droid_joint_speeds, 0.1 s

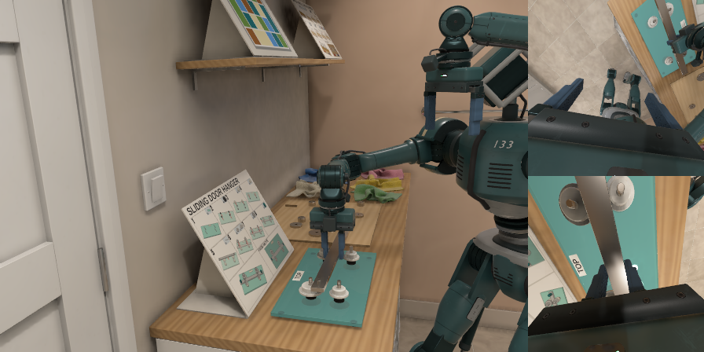R joints 79 21 -75 77 -102 98 6, 534 -94 88, -1 1 -100, -74 67 2, 30. L joints 156 25 -123 83 -35 102 -135, 390 148 434, 0 0 -100, 0 -100 0, 110. Torso joints 382. Base. Camera 1125 869 570, -38 -90 -23, -92 40 -5

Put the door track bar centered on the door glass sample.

[-0.09, -0.05, -0.06, -0.10, -0.08, -0.12, -0.05, 0.82, 0.00, 0.00, 0.00, 0.00, 0.00, 0.00, 0.00, 0.00, 0.000, 0.000, 0.000, 0.00]
